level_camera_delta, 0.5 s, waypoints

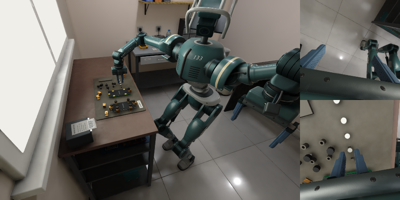R -212 603 985, 0 100 0, 95 0 32, 21. L 328 330 288, 0 100 0, -54 0 84, 110. Base. Camera 649, 2 62 78, 100 -4 0

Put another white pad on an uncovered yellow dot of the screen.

R500520500 L500500500 B500500500
